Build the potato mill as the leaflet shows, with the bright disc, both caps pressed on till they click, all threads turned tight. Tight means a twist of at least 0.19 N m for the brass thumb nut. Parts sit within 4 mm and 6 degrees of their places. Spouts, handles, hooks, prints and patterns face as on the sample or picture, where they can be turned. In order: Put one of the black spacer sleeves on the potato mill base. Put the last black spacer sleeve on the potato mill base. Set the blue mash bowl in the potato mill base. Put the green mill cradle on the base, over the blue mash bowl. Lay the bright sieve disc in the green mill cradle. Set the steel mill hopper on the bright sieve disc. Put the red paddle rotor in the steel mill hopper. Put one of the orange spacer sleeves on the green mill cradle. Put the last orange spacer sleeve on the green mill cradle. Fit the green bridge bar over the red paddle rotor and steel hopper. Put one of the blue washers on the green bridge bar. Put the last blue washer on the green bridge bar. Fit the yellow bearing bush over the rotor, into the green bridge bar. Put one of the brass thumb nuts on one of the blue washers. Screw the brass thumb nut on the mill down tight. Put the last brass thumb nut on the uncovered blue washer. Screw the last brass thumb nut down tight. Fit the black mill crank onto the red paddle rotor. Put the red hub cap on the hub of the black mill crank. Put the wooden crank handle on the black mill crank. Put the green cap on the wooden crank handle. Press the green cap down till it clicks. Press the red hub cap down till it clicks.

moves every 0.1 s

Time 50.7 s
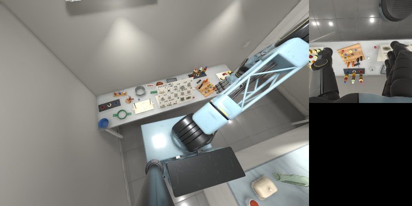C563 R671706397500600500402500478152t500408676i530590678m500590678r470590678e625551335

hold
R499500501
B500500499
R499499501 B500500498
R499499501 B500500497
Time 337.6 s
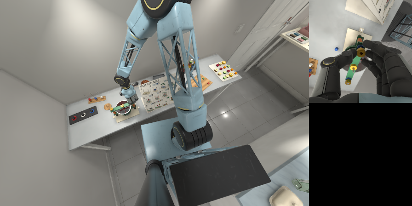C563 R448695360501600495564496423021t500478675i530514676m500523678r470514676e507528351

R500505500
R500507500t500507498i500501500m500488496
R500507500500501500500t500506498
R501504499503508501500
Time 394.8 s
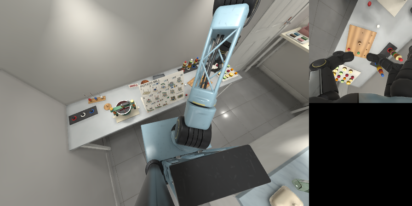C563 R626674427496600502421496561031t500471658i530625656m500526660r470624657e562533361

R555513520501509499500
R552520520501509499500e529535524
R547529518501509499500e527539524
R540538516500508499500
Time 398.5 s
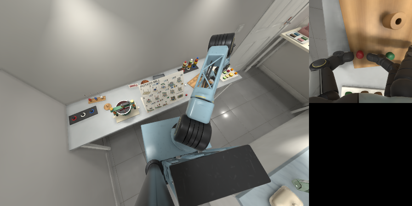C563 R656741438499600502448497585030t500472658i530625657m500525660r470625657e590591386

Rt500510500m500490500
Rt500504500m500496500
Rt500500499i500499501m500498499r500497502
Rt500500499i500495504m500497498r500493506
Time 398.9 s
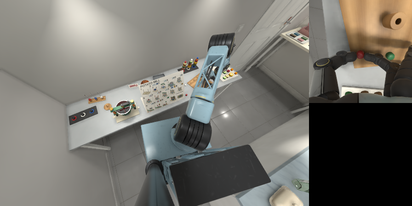C563 R656740438499600502448497585017t500478658i530625657m500519660r470624657e590591386

Ri500492507r500493506
Rt500502499i500492507m500496499r500492506
R500498500t500503499i500492506r500492506
R500494500i500495504r500492506
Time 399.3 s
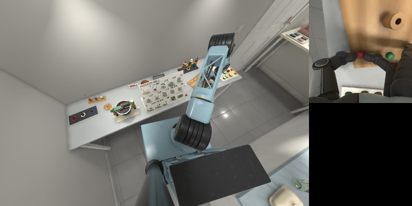C563 R656741438499600502448497585016t500478657i530617664m500517659r470616664e590591386

R499486500t500503499i500497502m500497499r500492505
R497478500t500503499i500497502m500496498r500493505e491484499
R490466502i500498501r500495503
R479455504500501500500i500497502r500496502
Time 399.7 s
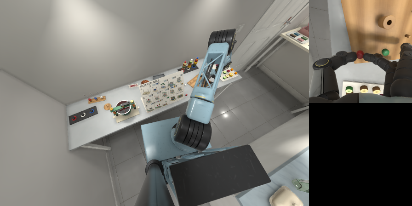C563 R654732438499600503448497585015t500479657i530611668m500517659r470607670e587585386

R465449506t500503499i500497502r500498501
R451450507499501500500i500496502r500498501
R440458509e449461497
R433466511499501500500e446467498
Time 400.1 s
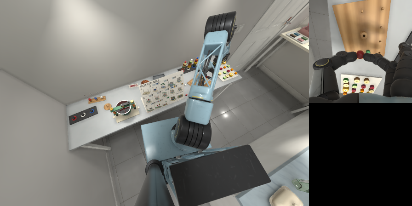C563 R637713441499600503449497586015t500479658i530607670m500517659r470604672e572567383

R429473511i500496502e446472497
R428477511499501500500
R427479511
R427480511499501500500
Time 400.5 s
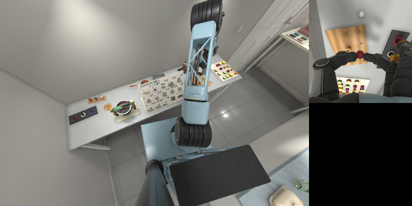C563 R608703446499600503450497587015t500479658i530604672m500517659r470604672e551556381

R427479511e450484491
R428480511499501501500e450487490
R427479511
R427480509499501500500
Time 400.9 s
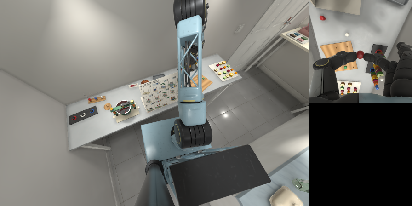C563 R579695450499600502451498587015t500479658i530603672m500517659r470604672e532549377

R427479505499501500500
R427480499e456486480
R429479492500501500500e457483476
R430480484e459481471
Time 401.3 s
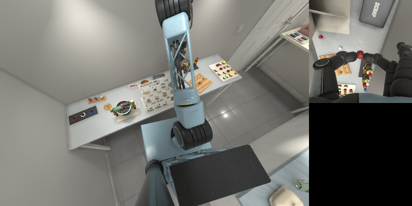C563 R550687450500600502453498588015t500479658i530603672m500517659r470604672e513543369

R431480475e464478467
R434481468499501501500e467477463
R438482461e470475460
R442484455499501500500
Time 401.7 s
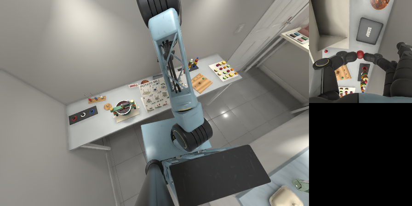C563 R526680441499600502454498589015t500479658i530603672m500517659r470604672e500533354

R444484451
R445484450499501500500
R446484449
R446485449499501500500e483481452
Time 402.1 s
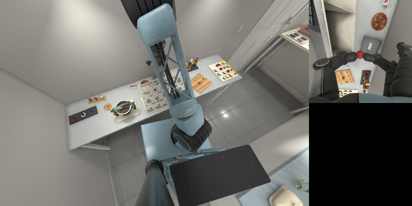C563 R501673419499600502455498589015t500479658i530603672m500517659r470604672e492523335

R446485450e484483452
R447485451499501500500e487485454
R449485452
R449485452499501500500e501485461
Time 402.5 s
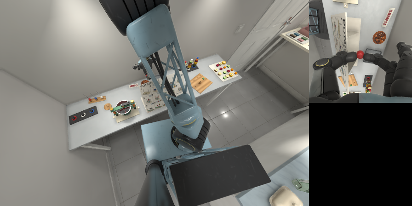C563 R482667401500600502456498590015t500479658i530603672m500517659r470604672e487516316

R448485451e506486464
R447485450
R446485450499501500500
R445486449
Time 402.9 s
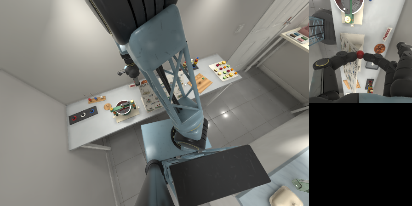C563 R458660379500600501457499590015t500479658i530603672m500517659r470604672e488511300

R445491449499501500500
R447500450
R450514454e478509480
R457532461499501500500e467516487
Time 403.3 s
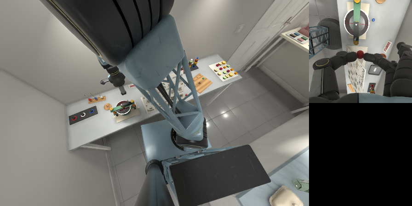C563 R436660359500600501458499591015t500479658i530603672m500517659r470604672e483511290

R467546470e461522497
R480555481e460525507
R490554490e465525513
R497544496e475521515
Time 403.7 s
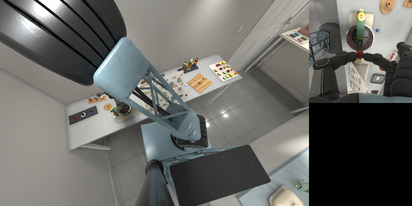C563 R427678350501600501459500591015t500479658i530603672m500517659r470604672e468521290

R500529500500501501500e486513513
R502513501e495506508
Re499501504
hold
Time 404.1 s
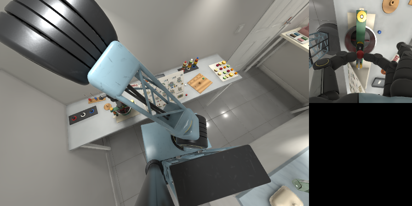C563 R426688350501600500460500592015t500479658i530603672m500517659r470604672e464525293

hold
R500509500
R500517500
R501521500
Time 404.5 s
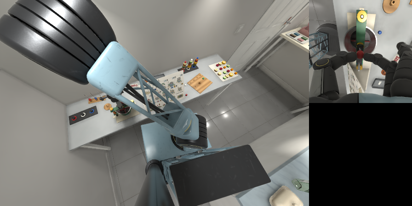C563 R426691349500600500460500592015t500479658i530603672m500517659r470604672e462527295

R501517501
R501514500
R500511500
R500506500
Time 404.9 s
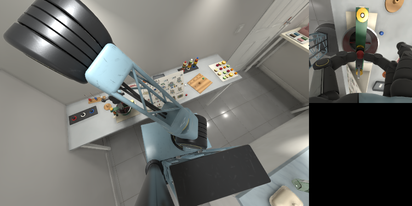C563 R426697350501600500460500592015t500479658i530603672m500517659r470604672e459530298

R500502500
hold
hold
Rt500502499m500497499
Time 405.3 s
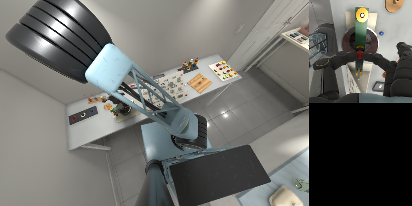C563 R426698350500600500460500592015t500479658i530603672m500517659r470604672e459530298

Rt500501500m500499500
Rt500499500m500501500
hold
Rt500498500m500501500
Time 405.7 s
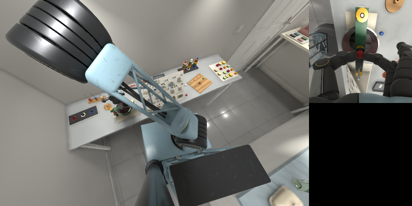C563 R426698350500600500460500592016t500478658i530603672m500518660r470604672e459530298

Rm500501500
Rt500496500i500508495m500504500r500508495
Rt500496500i500514491m500506500r500514491
Rt500496500i500517489r500516489
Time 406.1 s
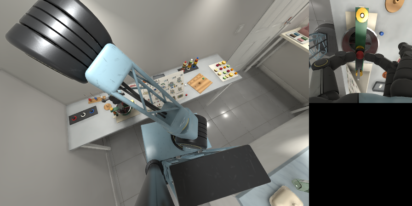C563 R426698350500600500460500592022t500476658i530610668m500521660r470610668e459530298

Ri500512491r500513490
Ri500508493r500508493
Rr500505496
Ri500504497
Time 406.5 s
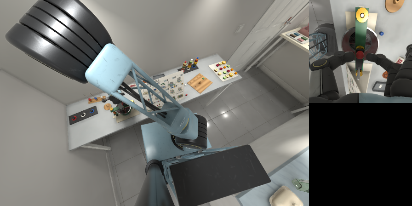C563 R426698350500600500460500592028t500473658i530622659m500524660r470623658e459530298

Rr500502499
hold
hold
hold
R501500500r500502498
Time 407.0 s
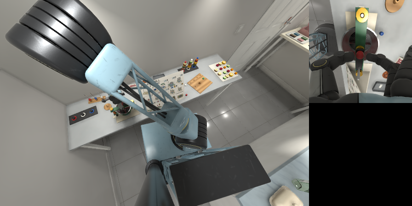C563 R426698350500600500460500592028t500473658i530625657m500524660r470623659e459530298

hold
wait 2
R501490500t500497500m500504500
R503478500t500495500m500506500r500503497
R507462503t500495500e522479485
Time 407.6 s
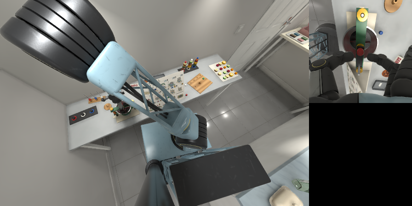C563 R427694349500600500460500592032t500471658i530625657m500527660r470623659e461528297

R513454506e529474484
R522452510e536472488
R533456514e539473494
R543466519499500500500e537477500
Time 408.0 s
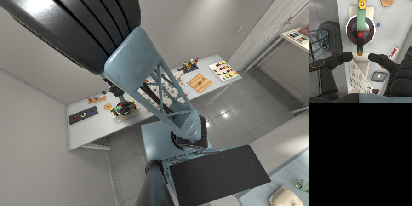C563 R435676353500600501460499592039t500468658i530625657m500530660r470622659e475517292

R548475522
R552486523
R554493524
R555498524
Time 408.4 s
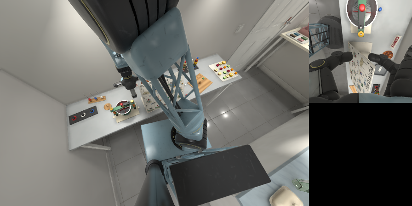C563 R458669363499600500460500592039t500468658i530625657m500530660r470622659e488510296

R554500525
R554501524e515497516
R554501524e514498516
R554501524e514498517
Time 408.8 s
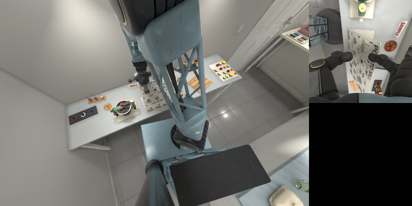C563 R477669372499600500460500591039t500468658i530625657m500530660r470622659e495509303

R554502524e514499519
R554502524
R554502524
R555501524
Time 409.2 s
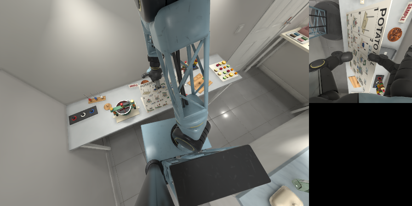C563 R499670381499600500460500592039t500468658i530625657m500530660r470622659e502508311

R555501524
R554501524
R553501524e512505523
R554501525e511506524
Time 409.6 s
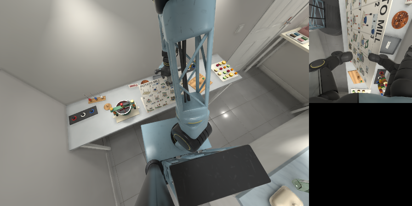C563 R523670392499600500460500591039t500468658i530625657m500530660r470622659e508510321

R554502524e513507525
R554501524e516508526
R554501524e517508526
R554501524e518509527
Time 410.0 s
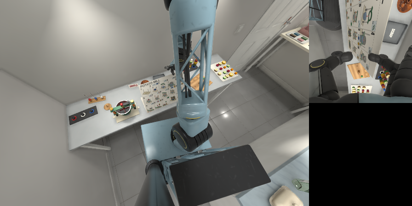C563 R545671402500600500460500591039t500468658i530625657m500530660r470622659e515513332

R554502524e519511527
R554502524e520512527
R554501524e521513527
R554501524e522513527
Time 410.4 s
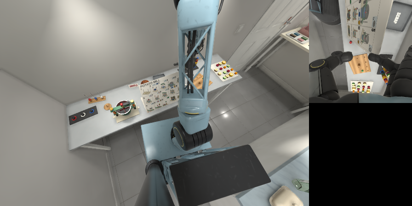C563 R567671411500600499460500592039t500468658i530625657m500530660r470622659e523518343

R555501524e523515527
R554501524e524516526
R554502524e525517525
R554502524e526518525
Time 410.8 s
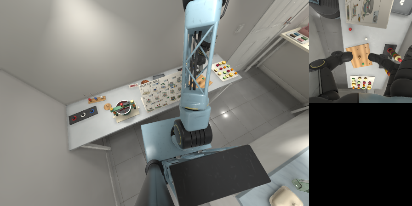C563 R589672421500600499460501592039t500468658i530625657m500530660r470622659e533524354

R554502524e527519524
R553504524e529521524
R553508524e530524525
R552515523e531528526
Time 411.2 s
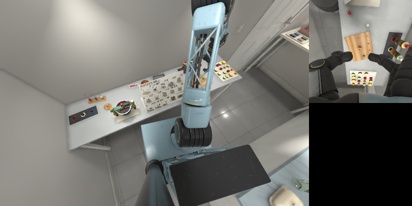C563 R610674431500600499460501592039t500468658i530625657m500530660r470622659e545533364

R549523522e532531526
R542533518e531535526
R536542516e529537525
R527550512e525538524
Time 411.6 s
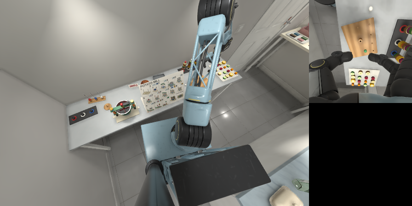C563 R625685437500600499460501592039t500468658i530625657m500530660r470622659e557547375

R518555508e522537522
R509557504e517535519
R504558502e514535517
R500558501e512535516
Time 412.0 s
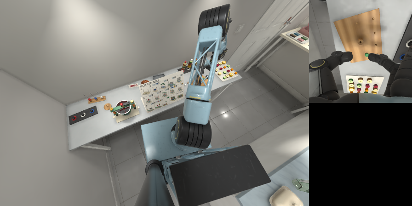C563 R631708440500600499460501592039t500468658i530625657m500530660r470622659e565563383

R500555500e511533514
R499544499e509526510
R498531499e507519507
R498516500e503509503
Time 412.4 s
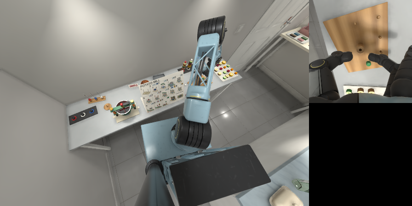C563 R631727440500600499460501592039t500468658i530625657m500530660r470622659e569575388

Re501503501
hold
R500499499
hold
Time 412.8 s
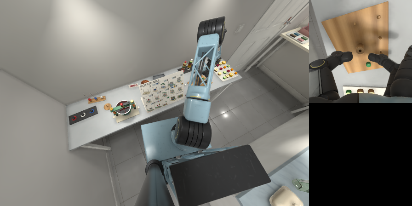C563 R631728440500600500460500592039t500468658i530625657m500530660r470622659e569575388

R500505499
R500515500
R501523499
R501524500
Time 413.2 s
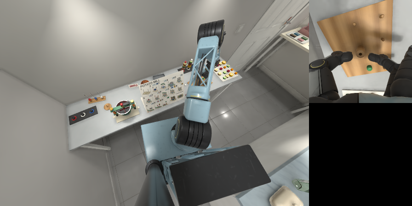C563 R631734439500600500460500592039t500468658i530625657m500530660r470622659e571579389

R500518500
hold
hold
R500499500
